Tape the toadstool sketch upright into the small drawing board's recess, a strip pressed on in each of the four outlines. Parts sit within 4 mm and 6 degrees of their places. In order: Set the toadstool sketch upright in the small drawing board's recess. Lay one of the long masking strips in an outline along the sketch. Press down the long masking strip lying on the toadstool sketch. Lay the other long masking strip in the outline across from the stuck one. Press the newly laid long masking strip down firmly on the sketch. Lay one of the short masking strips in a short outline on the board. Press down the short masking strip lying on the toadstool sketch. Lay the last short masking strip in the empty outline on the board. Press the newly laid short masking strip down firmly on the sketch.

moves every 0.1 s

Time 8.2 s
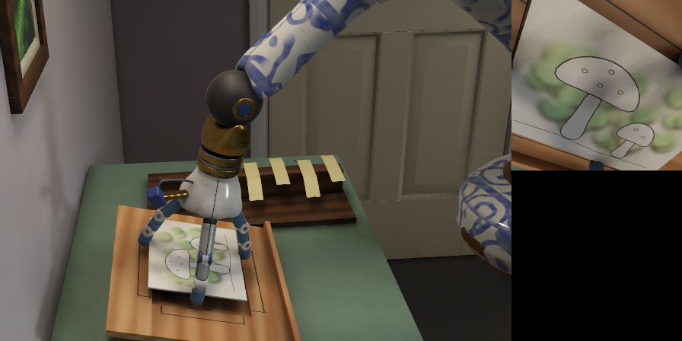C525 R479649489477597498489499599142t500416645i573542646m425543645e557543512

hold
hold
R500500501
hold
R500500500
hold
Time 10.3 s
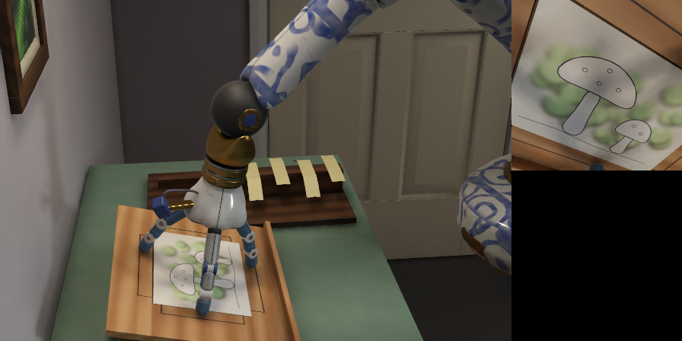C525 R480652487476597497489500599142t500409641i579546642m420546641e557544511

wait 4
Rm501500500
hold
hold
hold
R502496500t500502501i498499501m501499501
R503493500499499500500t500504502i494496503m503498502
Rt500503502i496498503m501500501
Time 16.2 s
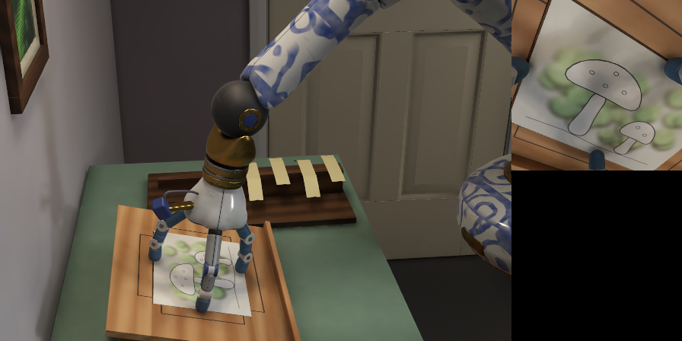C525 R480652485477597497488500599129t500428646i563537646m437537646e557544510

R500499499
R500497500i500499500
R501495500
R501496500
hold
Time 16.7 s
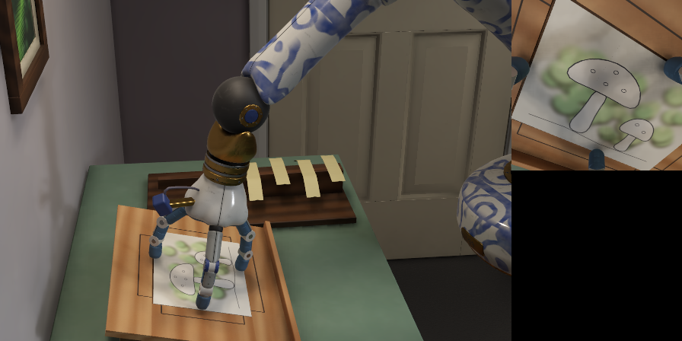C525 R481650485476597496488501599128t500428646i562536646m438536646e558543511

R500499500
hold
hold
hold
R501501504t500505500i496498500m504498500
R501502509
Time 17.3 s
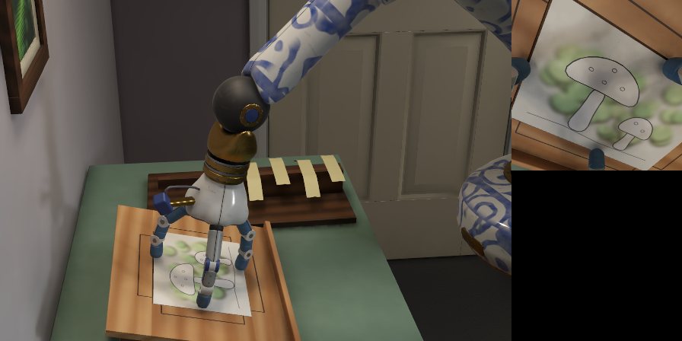C525 R481651486476597496488501599124t500430646i561535646m439535646e558542511

R501502509t500502501i498499501m501499501
R500503506t500503501i493496501m506497501
R499504502t500499500i499499500m501499500
R499504500t500500501i497498500m502499500
R499503498t500505500i493496501m507496501
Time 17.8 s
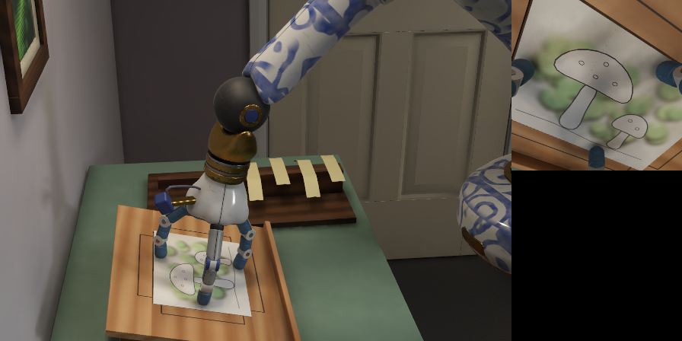C525 R481652488476597497488500599118t500432647i557533646m442534647e558543512

R499503496t500501499i502501500m501500500
R499503495t500500499
R499503495
R499503497m500498500
hold
hold
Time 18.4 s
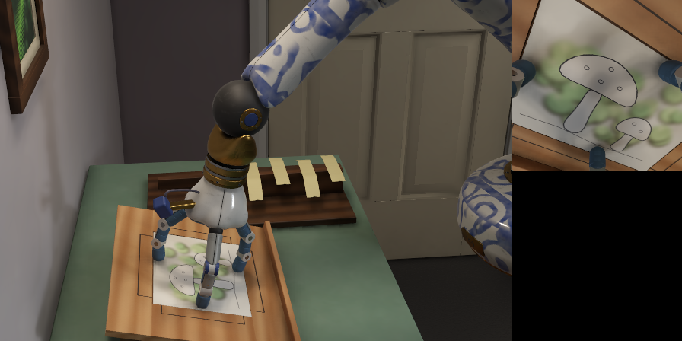C525 R480652487476597497488500599119t500433647i558534646m442534646e557543511

R501498500500500500500
R502494500t500503500i497498500m503497500
R503488503501496501500t500509500i492495500m508495500
R505483507503491502500t500512500i489494500m511494500
R507482514507484503500i489493500m512494500
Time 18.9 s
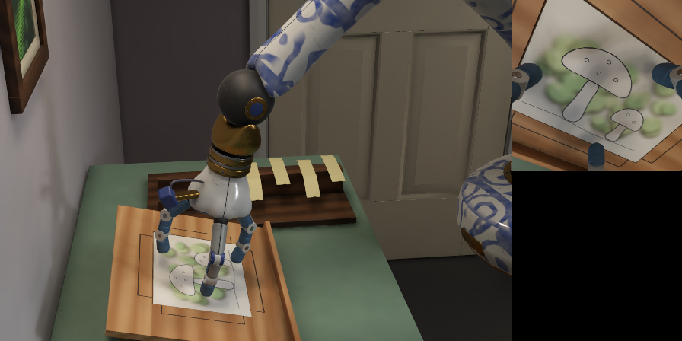C525 R482647488475597498481498598103t500441647i552530646m449529646e560540512

R508483520510477504500t500506500i489494500m511494500
R507486525513470505500t500504500i489494500m511494500e513483515
R507488527516466505500t500505500i489494500m511494500e512484515
R508489529518465504500t500507500i490494500m510494500
R508489529519466504500t500508500i490494500m510494500
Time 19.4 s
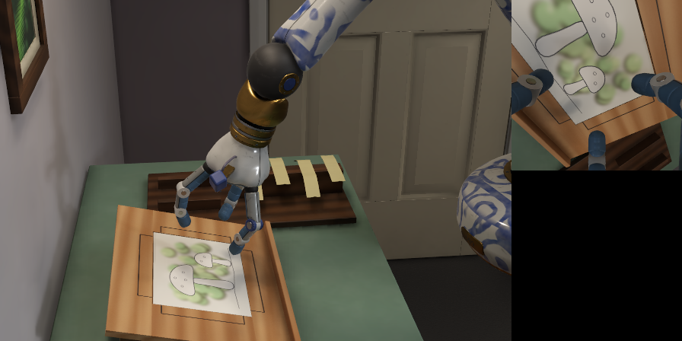C525 R486640502465594505433471569072t500450647i536521646m465521646e568530519

R507490529520465503500t500512500i490494500m510494500
R507490529521466502500t500512500i491495500m508495500
R507490529521467500500t500512500i496498500m504498500
R508491529522467498500t500512500i497498500m503498500
R507494529523468495500t500503499i495497499m505497499
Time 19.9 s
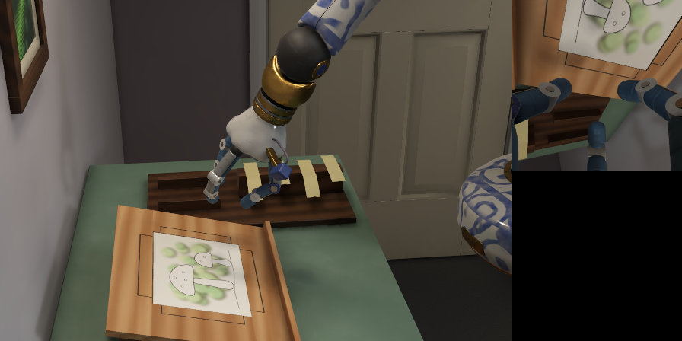C525 R489634518456589514411455500045t500468647i526515646m475515646e576524524

R506496528524469491500t500501500i499499500m501499500
R506499528525470487500t500501500
R506501527524471483500t500506499i497498499m503498499
R505501527523470480500t500501500i500500501m499501500
R505502527522471479500t500501500i498499500m502499500
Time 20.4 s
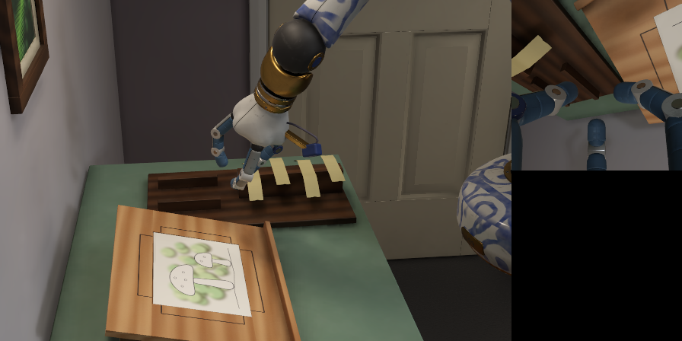C525 R493634533466589530423492436037t500472646i522513646m478513646e574524530

R506503528521471477500i502501501m498501501
R506503527520471475500
R505503527519471474500
R505504526517472474500
R505507525514475476500e485512510
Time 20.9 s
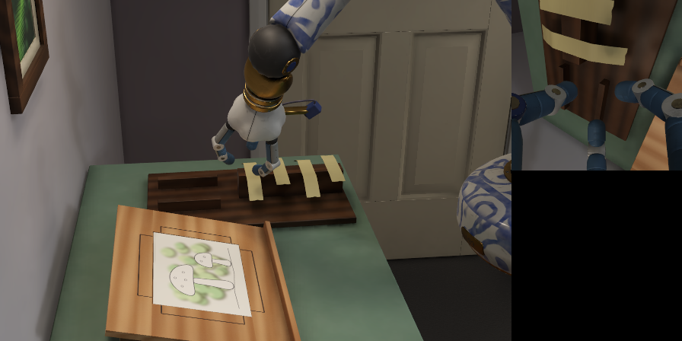C525 R496635549485586549477545414039t500472646i524514647m476514647e567529534

R504510522511480479500
R503514517508486485500
R502517511504491491500
R500514506502496496500
R500509503
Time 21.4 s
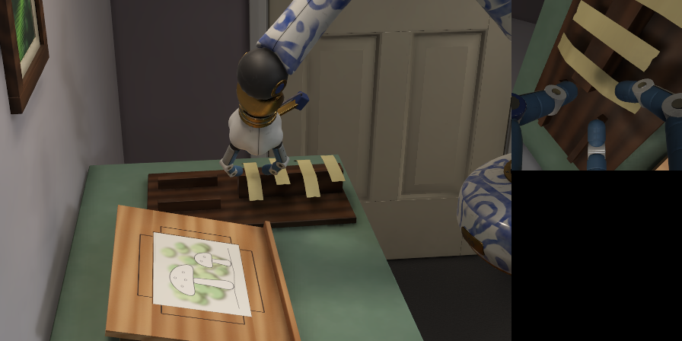C525 R498643557493582557510557418039t500472646i524514647m476514647e560535537

R500505500
R500501500500500500500
hold
hold
R503507505
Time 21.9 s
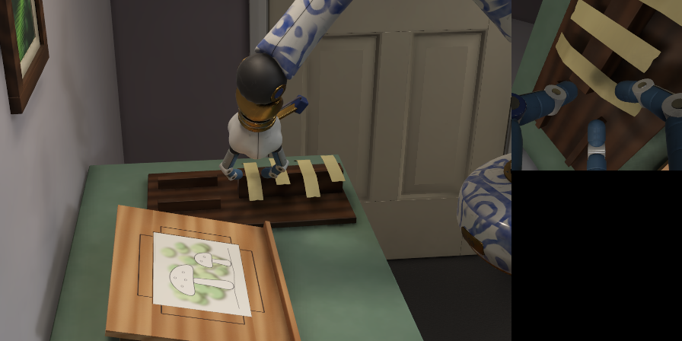C525 R498644558493582557510557419039t500472646i524514647m476514647e559536537

R504515510t500499500i499500500
R502516510t500501500
R501514507t500502500i498499500m502499500
R501509503t500501500i497498499m503499499
R500504501t500504499i493496498m507496498
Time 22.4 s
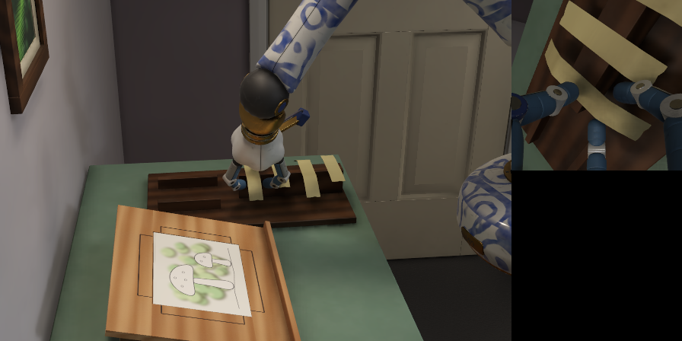C525 R499651562493582557510557419035t500473646i522513646m478513646e557539538

Rt500499500i499500500m501500500
Rt500503499i496498499m503498499
Rt500500501i500500501m499500501
Rt500503501i500500501m500500501
Rt500498501m499501501
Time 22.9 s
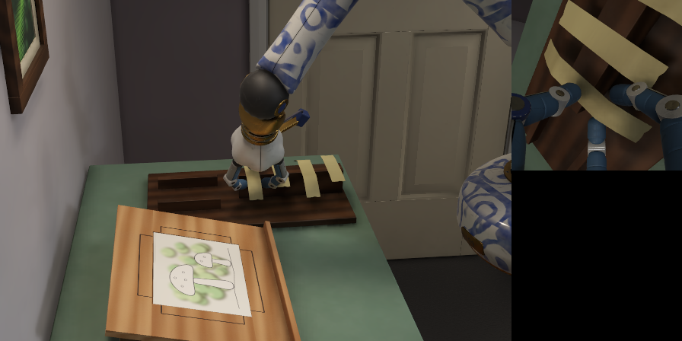C525 R499651562493582557510557419030t500476647i519511647m480512646e556539538

Rt500503499i495497498m505497498
Rt500502500i498499500m502499500
R500499499t500502500i499499500m501499500
R501498498t500504499i496498499m503498499
R501496496t500504500i498498500m503498500
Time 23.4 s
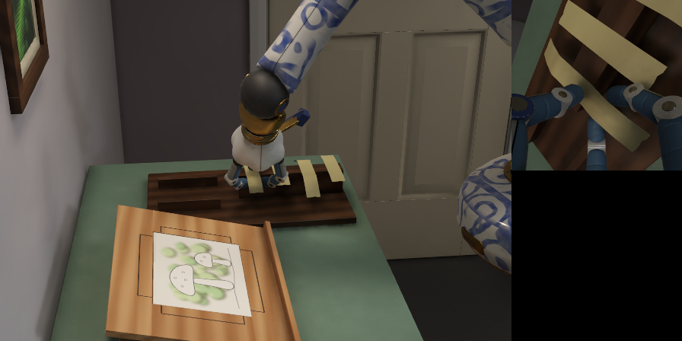C525 R499651561493582557510557419023t500479646i516509646m483510646e557539538

R500496496i497498501m503498501
R500497496t500503501i498498501m502499501
R500497496t500504500i496498500m503498500
R501497495t500505500i495497500m504498500
R501498496t500505500i495498500m504498500
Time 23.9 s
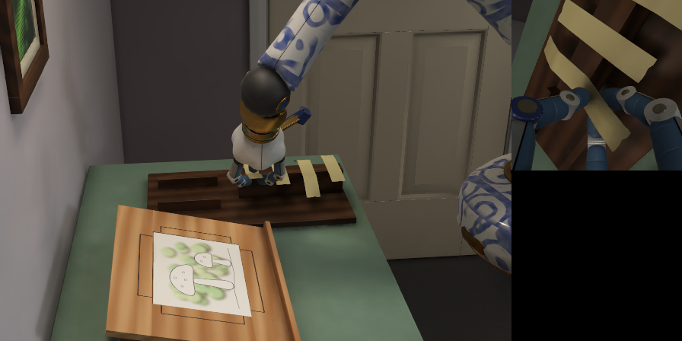C525 R499649559493582557510557419013t500484646i512507647m487507646e557538537

R500500497t500504500i496498500m504498500
R500500499t500505500i495497500m504498500
Rt500505500i495497500m504498500
Rt500505500i495497500m504497500
Rt500499500m504497500
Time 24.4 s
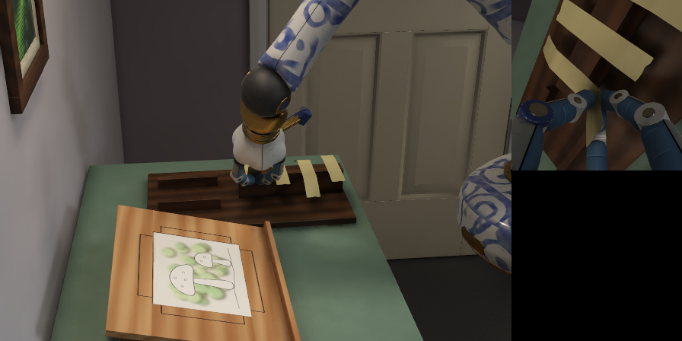C525 R499649558493582557510557419002t500490647i507504648m492505647e558538537

Rt500502499i497498498m501499499
Rt500506497i492495495m505497496
R499498501t500508496i490495494m507496495
R499496502t500507497
R499492503
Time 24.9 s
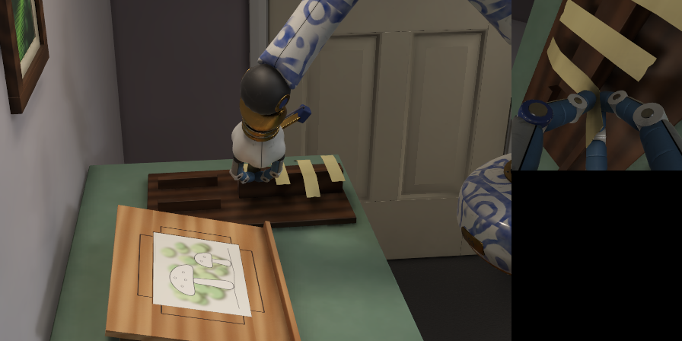C525 R499648559493582557510557419000t500491647i505503647m493504646e558538537

R500488505
R500480508
R500473510
R499466510
R498460509
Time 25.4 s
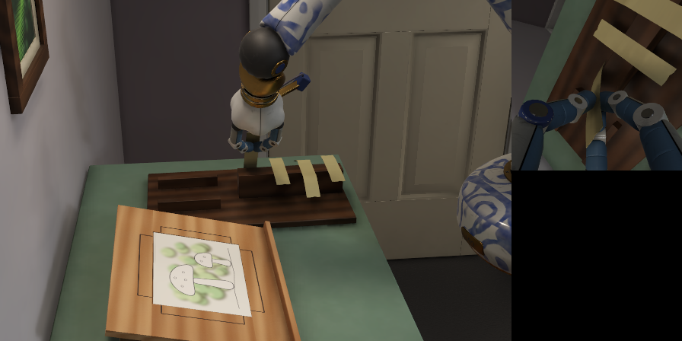C525 R498634563493582557510557419000t500491647i505504647m493504646e564532539

R496458504499501500500
R491457497498500501500
R483463486496500503500
R475470475494499505500
R468479467493499506500
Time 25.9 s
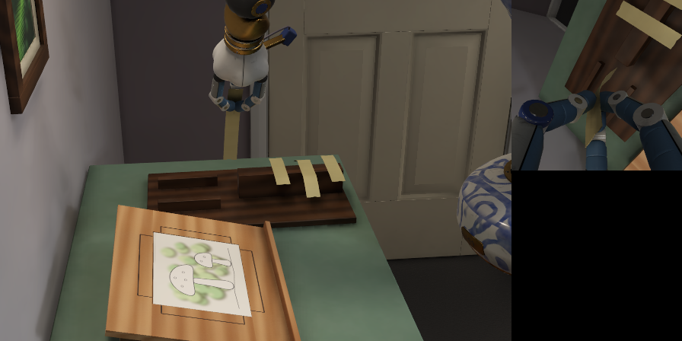C525 R489614556488586550508551414000t500491647i505504647m493504646e570527539

R466486463492499507500
R465493461492499507500e484513497
R466499461492499507500
R469505465492499506500
R473508466493499506500
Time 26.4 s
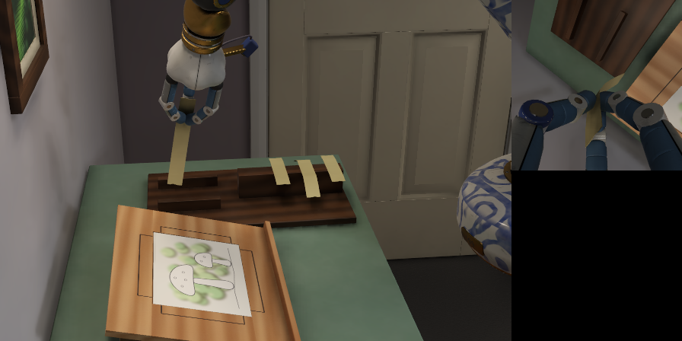C525 R473612537479590538504540408000t500491647i505504647m493504646e561534536

R479510468495499505500
R485512469496499503500
R492514469498499502500
R496516468
R499516465
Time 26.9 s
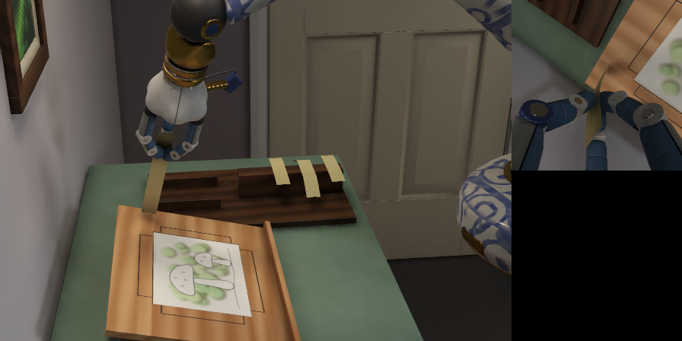C525 R465620517474591533503535406000t500491647i505504647m493504646e555541529

R500514464
R502511464
R502509466
R502506472
R501504478
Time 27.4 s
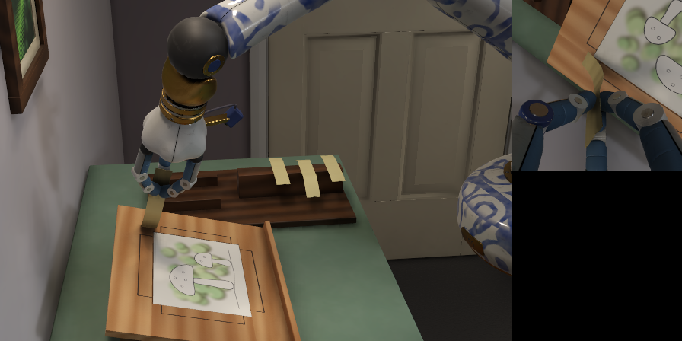C525 R466625500474591533503535406000t500491647i505504647m493504646e552547518

R501502486
R501501492
R500500496499500501500
hold
hold
hold
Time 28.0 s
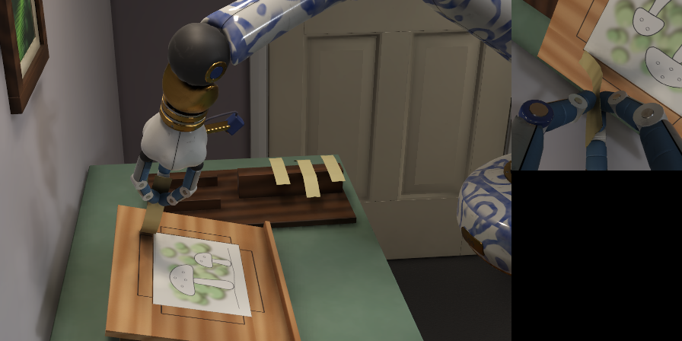C525 R467626496473591532503534406000t500491647i505504647m493504646e551549516

R503500494498499499500
R504500488495498498500
R503502489495499498500
R500506493495499499500
R498510493492498499500
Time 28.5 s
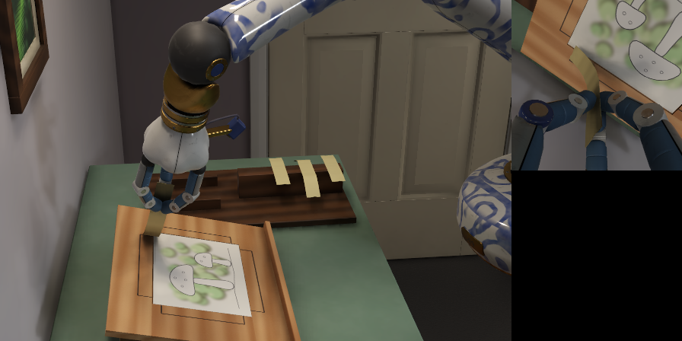C525 R468627491475593526505528404000t500491647i505504647m493504646e551549517

R498513492490498499500
R498515492489497499500
R497516492488497499500
R497515492488497499500
R497515492488497499500
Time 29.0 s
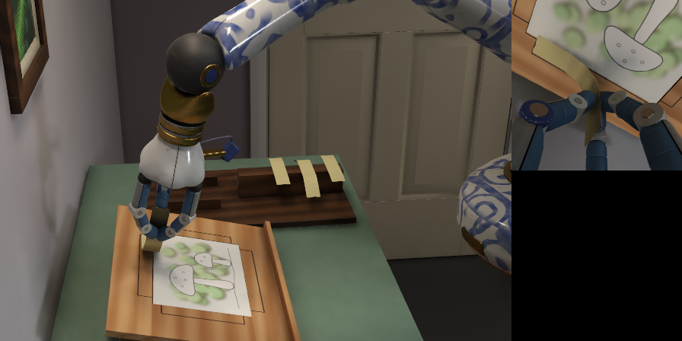C525 R466635486476597504511507401000t500491647i505504647m493504646e548551523

R497515493489497498500
R497515495490497498500
R498509497493498500500
hold
hold
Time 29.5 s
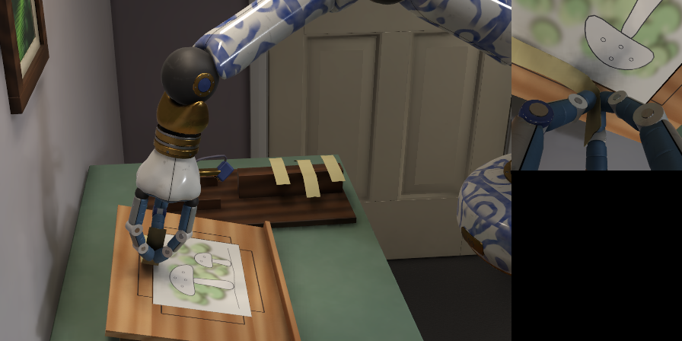C525 R465641483478597490514493401000t500491647i505504647m493504646e546554529

R499507497495499499500
R498514493491498499500
R497514494493499499500
R498511496
R498507498
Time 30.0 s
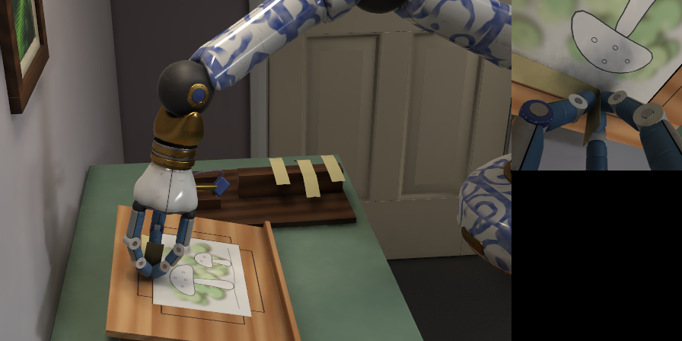C525 R464646481479596481516484403000t500491646i505504648m493504646e544558532

R499506498t500504498i494496496m505497497
R499505498t500501500i498498499m502499499
Rt500499501i501500500m499500500
Rt500498501m499500500
Rt500497501i502500500m498500500
